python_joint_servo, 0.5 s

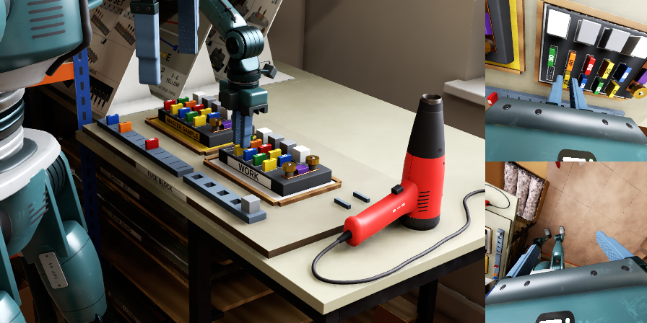R joints -19 134 33 102 -49 86 -149, 405 -299 1249, 0 0 -100, 0 -100 0, 110. L joints 49 88 -86 114 72 -58 82, 290 423 862, -2 -1 -100, 78 -63 -1, 15. Torso joints 482. Base. Camera 701 -1093 1491, -24 89 -40, 96 26 1
right.servo_j([-0.340, 2.344, 0.567, 1.788, -0.848, 1.508, -2.592])
right.gripper.move(0.110)
left.servo_j([0.849, 1.540, -1.502, 1.996, 1.261, -1.009, 1.432])
left.gripper.move(0.015)
torso.move(0.482)
base.move(0.000, 0.000, 0.000)

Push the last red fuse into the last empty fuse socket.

right.servo_j([-0.340, 2.344, 0.568, 1.788, -0.847, 1.508, -2.592])
left.servo_j([0.957, 1.868, -1.493, 2.275, 1.373, -1.085, 1.350])
left.gripper.move(0.019)
